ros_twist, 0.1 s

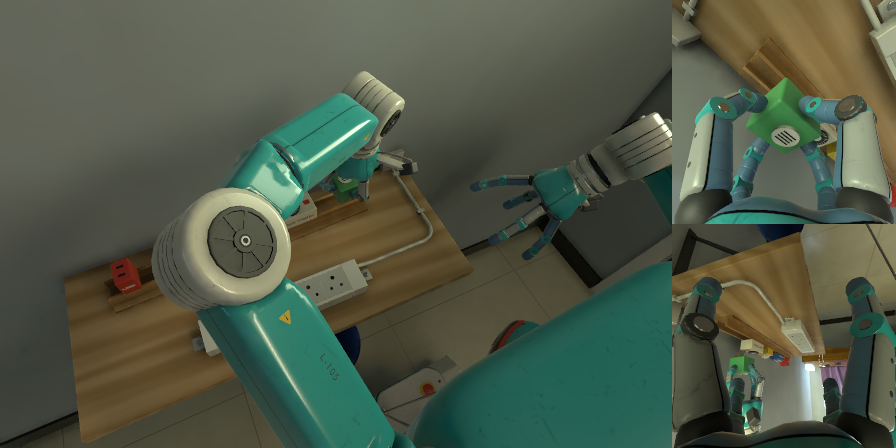R 315 -100 987, 22 57 -79, -45 78 43, 126, tips 0 -73 123, 72 0 123, 0 72 123, -72 0 123. L 511 94 980, 22 -1 -98, -98 0 -22, 40, tips 0 26 122, 28 0 123, 0 -27 122, -28 0 122. Base. Camera 129 325 1551, 46 -26 -85, -45 -89 2

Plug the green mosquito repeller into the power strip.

right_twist: {linear: {x: 0.000, y: 0.000, z: 0.000}, angular: {x: 0.00, y: 0.00, z: 0.00}}
right_gripper: {position: 0.126}
right_thumb: {thumb_x: 0.000, thumb_y: 0.000, thumb_z: 0.000}
right_index: {index_x: 0.000, index_y: 0.000, index_z: 0.000}
right_middle: {middle_x: 0.000, middle_y: 0.000, middle_z: 0.000}
right_ring: {ring_x: 0.000, ring_y: 0.000, ring_z: 0.000}
left_twist: {linear: {x: -0.025, y: 0.053, z: -0.014}, angular: {x: 0.00, y: 0.00, z: 0.70}}
left_gripper: {position: 0.025}
left_thumb: {thumb_x: 0.000, thumb_y: 0.000, thumb_z: 0.000}
left_index: {index_x: 0.000, index_y: 0.000, index_z: 0.000}
left_middle: {middle_x: 0.000, middle_y: 0.000, middle_z: 0.000}
left_ring: {ring_x: 0.000, ring_y: 0.000, ring_z: 0.000}
cmd_vel: {linear: {x: 0.000, y: 0.000}, angular: {z: 0.00}}
